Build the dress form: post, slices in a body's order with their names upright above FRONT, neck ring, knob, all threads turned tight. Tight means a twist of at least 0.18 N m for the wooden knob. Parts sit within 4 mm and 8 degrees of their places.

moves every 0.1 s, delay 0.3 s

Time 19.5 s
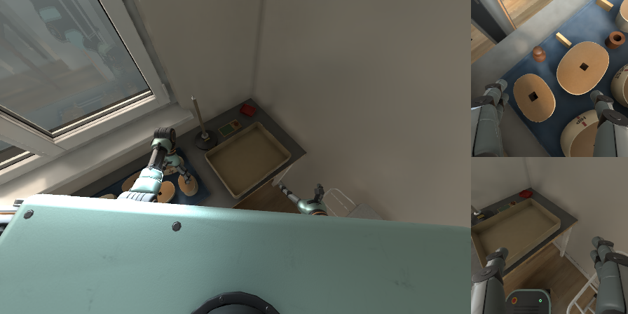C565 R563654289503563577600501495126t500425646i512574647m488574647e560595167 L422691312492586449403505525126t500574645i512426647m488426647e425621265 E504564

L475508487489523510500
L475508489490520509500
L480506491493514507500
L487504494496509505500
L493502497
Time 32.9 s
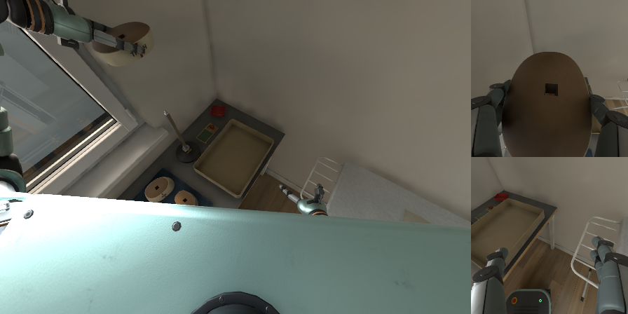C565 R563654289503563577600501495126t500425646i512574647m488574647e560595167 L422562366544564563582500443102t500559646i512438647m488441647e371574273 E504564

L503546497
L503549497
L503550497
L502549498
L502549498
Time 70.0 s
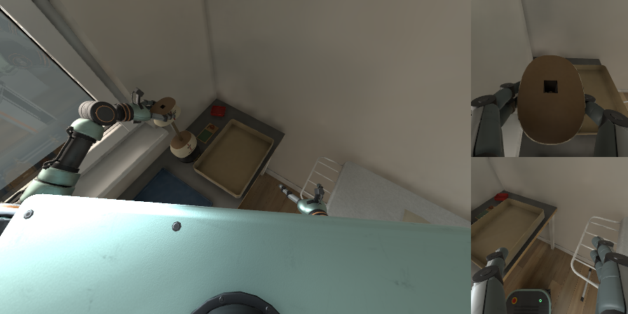C565 R563654289503563577600501495126t500425646i512574647m488574647e560595167 L424628365544565562581501442072t500545645i512457647m488455647e379598252 E504564

hold
L501498499
hold
L501498499
L501498499
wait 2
L501503499
L501509499
L501518499
L501525499
L501532499
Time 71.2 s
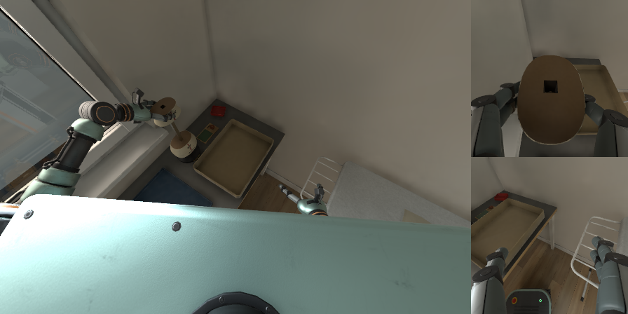C565 R563654289503563577600501495126t500425646i512574647m488574647e560595167 L424628365544565562581501442072t500545645i512457647m488455647e380599252 E504564

L501536499
L501539499
L501539499
L501539499
L501538499
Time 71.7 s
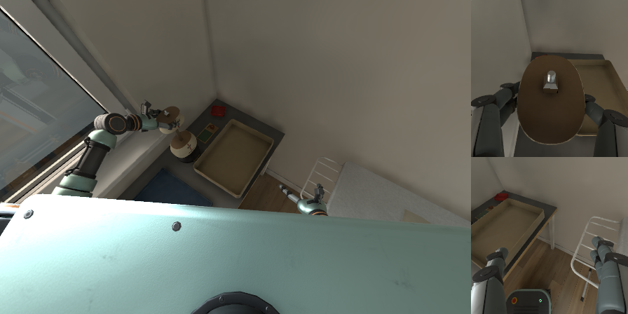C565 R563654289503563577600501495126t500425646i512574647m488574647e560595167 L424643365544565562581501442072t500545645i512457647m488455647e387607250 E504564

L501537499
L501535499
L501530499
L501523499
L500516499
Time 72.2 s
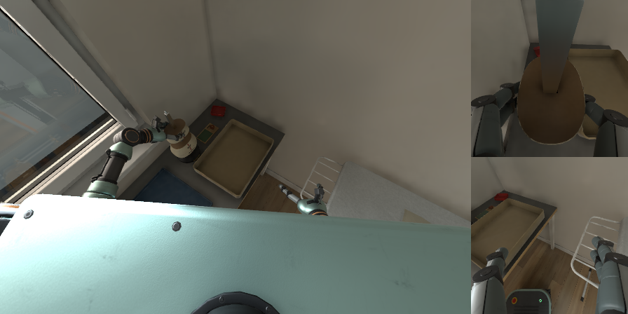C565 R563654289503563577600501495126t500425646i512574647m488574647e560595167 L424664365544565562581501441072t500545645i512457647m488455647e398614250 E504564

L500510499
L501505499
L501502499
hold
hold
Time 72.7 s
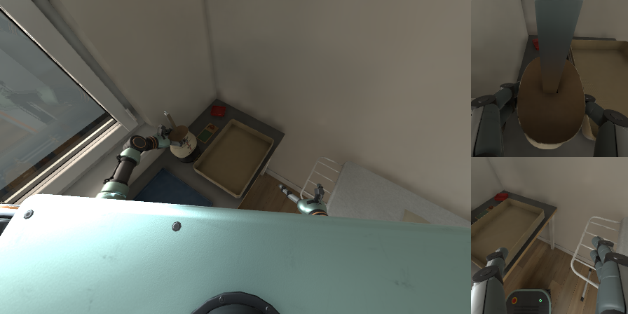C565 R563654289503563577600501495126t500425646i512574647m488574647e560595167 L424676365544565562581501442072t500545645i512457647m488455647e403617252 E504564

Lt500475496i500522497m500522498
Lt500491500i500508500m500507500
L500502499t500501500i500499500m500499500
Lt500502500i500498500m500498500
Lt500503500i500497500m500497500
Lt500503500i500496500m500497500
L499496497t500512500i500488500m500489500
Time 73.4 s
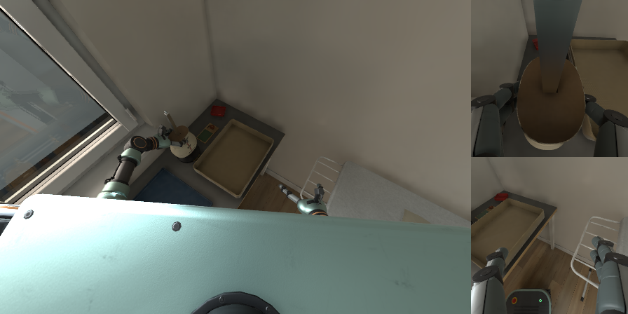C565 R563654289503563577600501495126t500425646i512574647m488574647e560595167 L423677365544565562581501442076t500547645i512455647m488453647e403617253 E504564

L496491493t500517500i500481500m500481500
L492487487t500521500i500482500m500482500
L489483481t500513500i500485499m500487499
L485484472501501500500t500507500
L483488465t500503500m500497500
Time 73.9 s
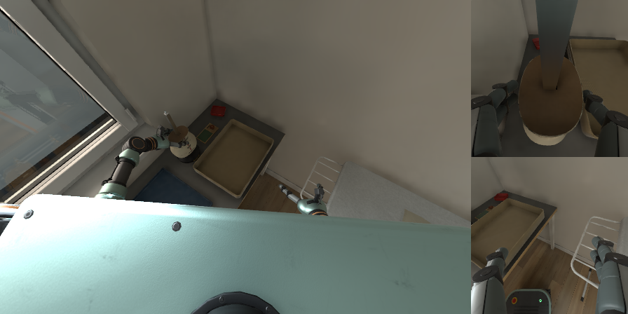C565 R563654289503563577600501495126t500425646i512574647m488574647e560595167 L422675363544565562581501442107t500562646i512439647m488437647e402617251 E504564

L483497457500502500500t500501500
L483504450500503500500
L483510446500504499500
L483513444500504499500
L483514444500503500500
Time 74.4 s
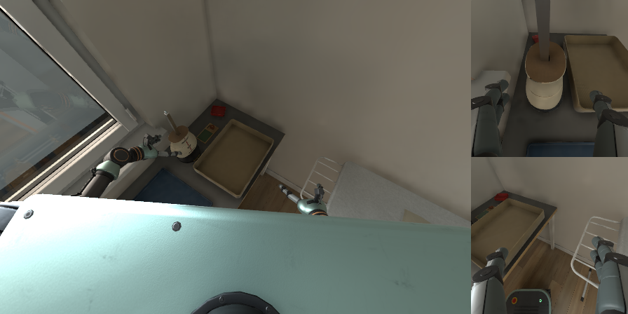C565 R563654289503563577600501495126t500425646i512574647m488574647e561595167 L414670345545565561580501440126t500573646i512428647m488428646e387607237 E504564

L483514443500503500500
L483514444500504500500
L483514445500504499500
L483514444500504499500
L483513445500504500500
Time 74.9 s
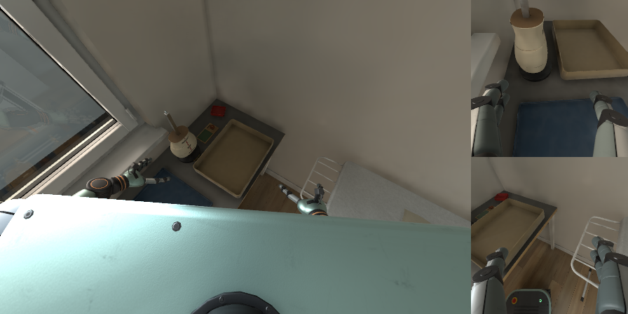C565 R563654289503563577600501495126t500425646i512574647m488574647e561595168 L404678315549565558576501435126t500573646i512428647m488428647e374589222 E504564

L483513445500504500500
L484514444500504500500
L484514443500504500500
L483514443500503500500
L483514445500503500500
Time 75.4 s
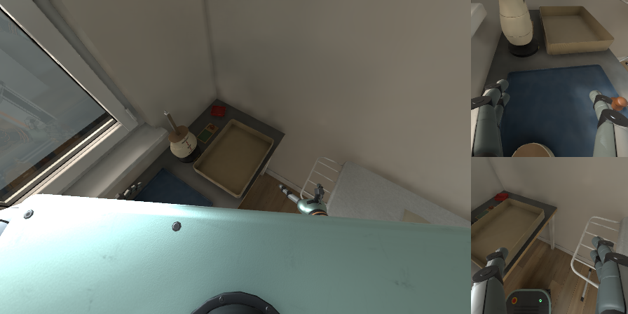C565 R563654289503563577600501495126t500425646i512574647m488574647e561595168 L395685286553565554571500430126t500573646i512428647m488428647e372580214 E504564

L483515445500504500500
L486513451500504499500
L489510459499503499500
L492507470499502500500
L495505481
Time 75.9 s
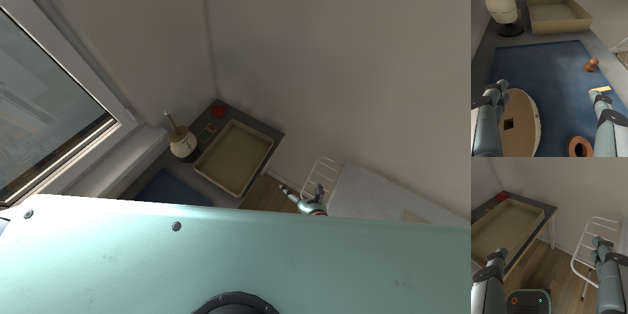C565 R563654289503563577600501495126t500425646i512574647m488574647e561595168 L385693256557564551567501425126t500573646i512428647m488428647e377583206 E504564

L498502492
L500500498
hold
hold
hold
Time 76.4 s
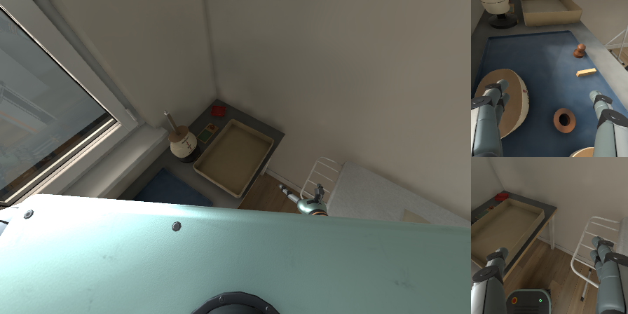C565 R563654289503563577600501495126t500425646i512574647m488574647e561595168 L381696244559564550565500424126t500573646i512428647m488428647e382588204 E504564

hold
L500499502
L500500502
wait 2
L501499501
hold
B496502504
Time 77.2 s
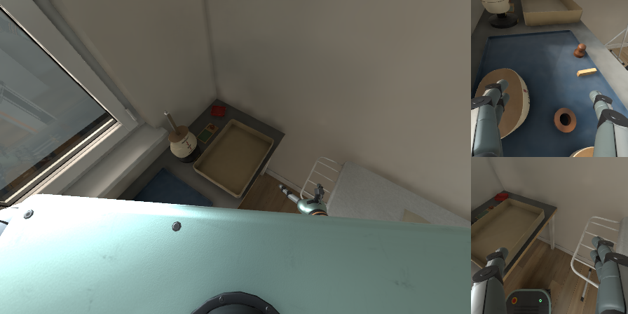C565 R563654289503563577600501495126t500425646i512574647m488574647e561595168 L381697244558564550565500424126t500573646i512428647m488428647e382588205 E504564

B486508514
B472515527
B460521538
B453525544
B455524542
B462520536
B476513524
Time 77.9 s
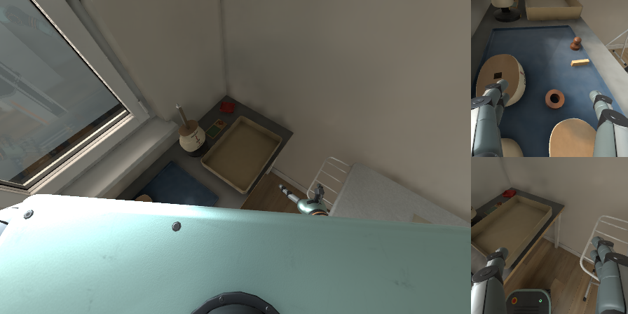C565 R562654288503564577600502495126t500425646i512574647m488574647e559594164 L380696243558565549565499424126t500573646i512428647m488428647e380588201 E504564

hold
hold
hold
hold
hold
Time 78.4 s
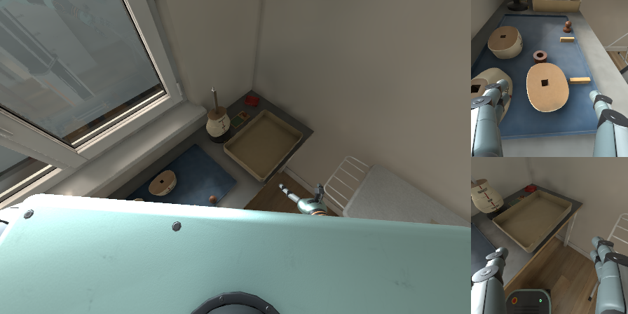C564 R564654291504563578600501495126t500425646i512574647m488574647e563596172 L383697247559564550565500424126t500573646i512428647m488428647e384588208 E504564

hold
hold
hold
hold
hold
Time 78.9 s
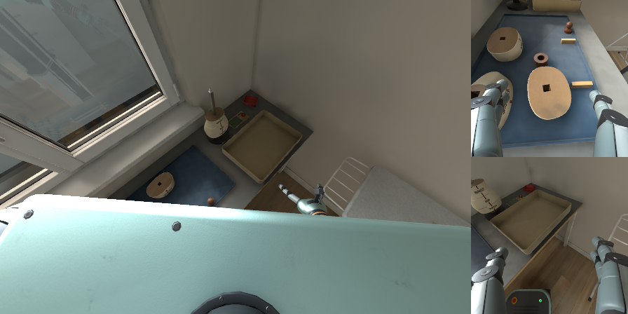C565 R563654289503563577600501495126t500425646i512574647m488574647e561595168 L381697244558564550565500424126t500573646i512428647m488428647e382588205 E504564

L501500501
L502504502
L504510504500499500500
L507517508
L510523511500499500500
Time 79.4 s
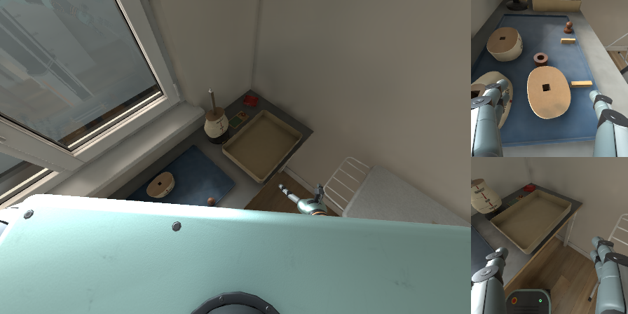C565 R563654289503563577600501495126t500425646i512574647m488574647e560595167 L381697244558564550565500424126t500573646i512428647m488428647e381589204 E504564

L511525513500498501500
L510523511
L508519508
L506514506
L505510505
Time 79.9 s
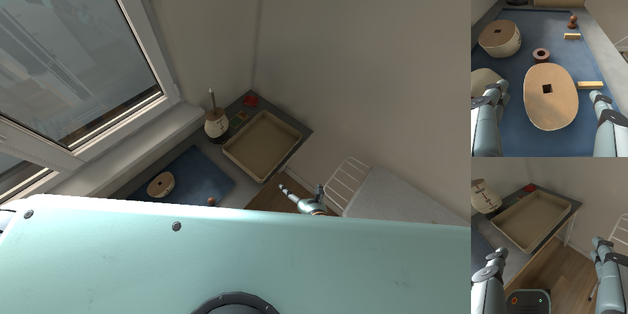C565 R563654289503563577600501495126t500425646i512574647m488574647e560595168 L385706249557564551567500425126t500573646i512428647m488428647e388599209 E504564

L503506503
hold
L501500500
hold
hold
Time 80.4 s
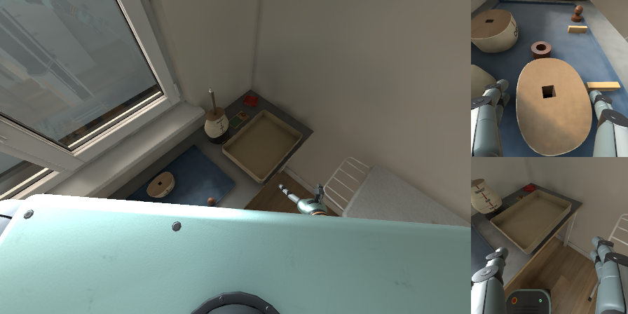C565 R563654289503563577600501495126t500425646i512574647m488574647e560595168 L388714251557564551567500426126t500573646i512428647m488428647e393607216 E504564

hold
hold
L499499500
hold
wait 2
Lt500495500i500505500m500505500
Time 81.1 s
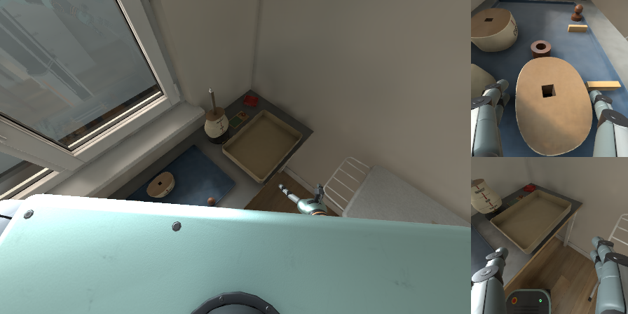C565 R563654289503563577600501495126t500425646i512574647m488574647e560595168 L387714251557565551567500426126t500573646i512428647m488428647e393607217 E504564

hold
Lt500495500i500505500m500505500
Lt500497500i500505500m500504500
Lt500497500i500505500m500504500
Li500505500m500504500
Lt500497500i500505500m500504500
Lt500497500i500505500m500504500
Lt500497500i500505500m500504500
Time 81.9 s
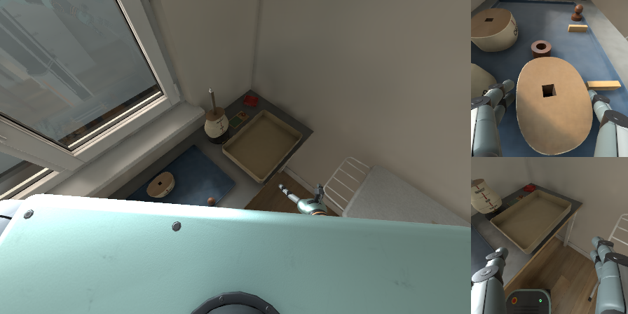C565 R563654289503563577600501495126t500425646i512574647m488574647e560595168 L387714251557564551567500426110t500565646i512439647m488437647e393607217 E504564

Lt500497500i500505500m500504500
Lt500496500i500505500m500504500
Lt500501500i500501500m500504500
Li500499500m500504500
Lm500504500
Lm500504500
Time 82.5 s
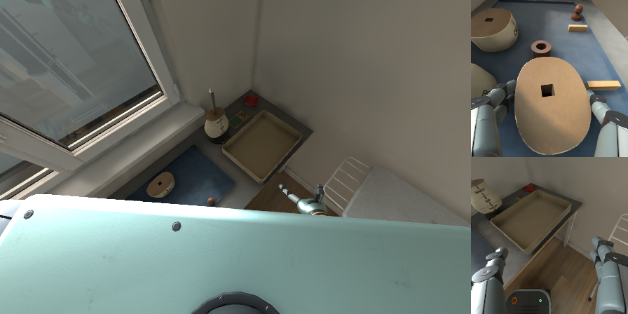C565 R563654289503563577600501495126t500425646i512574647m488574647e560595168 L387714251557564551567500426100t500561646i512444647m488443647e393607217 E504564

Lm500504500
Lm500505500
Lt500491500i500505500m500504500
Lt500477501i500515501m500513500
Lt500466499i500524500m500523499
Lt500466498i500528499m500528498
Lt500470496i500531497m500528496
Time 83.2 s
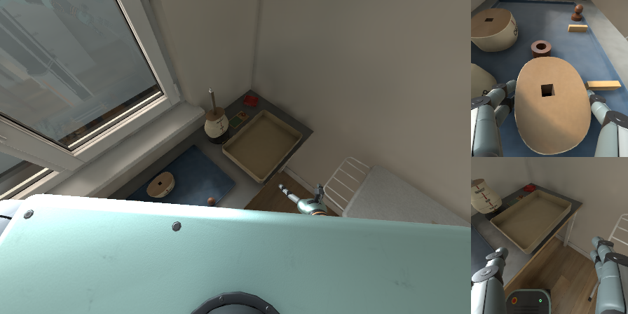C565 R563654289503563577600501495126t500425646i512574647m488574647e560595168 L387714251557564551567500426096t500560646i512445646m488449647e393607217 E504564

L501497500t500470496
L501492500
L500484500
L500474500
L500470500
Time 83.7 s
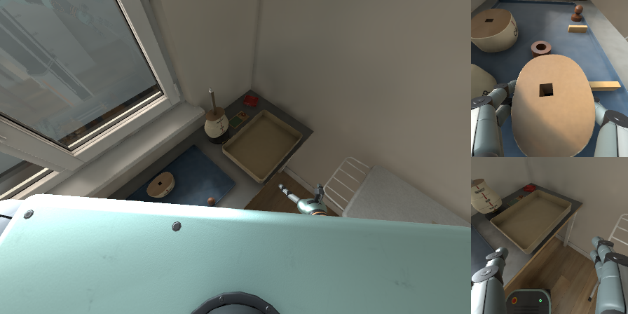C565 R563654289503563577600501495126t500425646i512574647m488574647e561595168 L388713251557564551567500426084t500551645i512447647m488453647e393607216 E504564

L501473500
L501482501
L501492501
L501497501
hold
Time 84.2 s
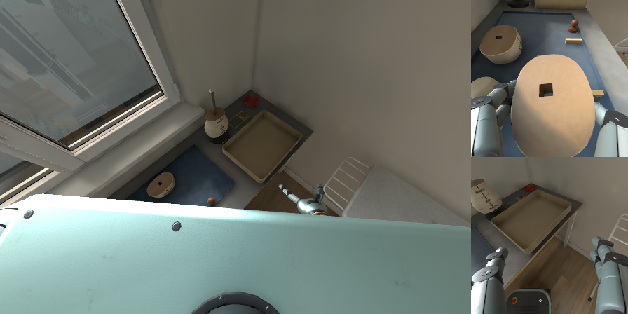C565 R563654289503563578600501495126t500425646i512574647m488574647e561595168 L387701251557565551567500426084t500551645i512447647m488453647e385593205 E504564

hold
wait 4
L507499504
L515498509
L524494517501500501500
L530490526
